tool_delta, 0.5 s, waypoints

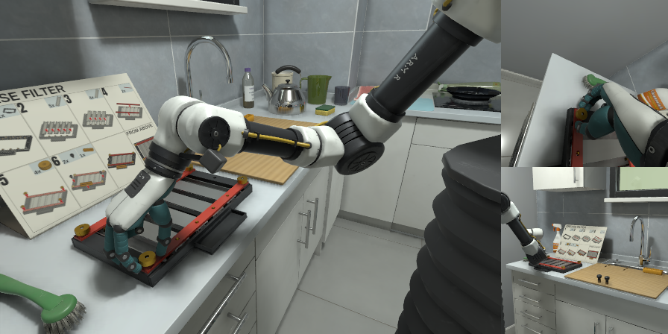R -172 313 345, 0 100 2, -77 1 -64, 28, tips 15 26 124, 24 68 126, 6 68 125, -10 40 66, -21 39 59. Base. Camera 359, -1 43 91, 100 2 0

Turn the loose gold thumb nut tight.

R499501499499500376500t500500500i500500500m500500500r500500500l501500500 B500500500
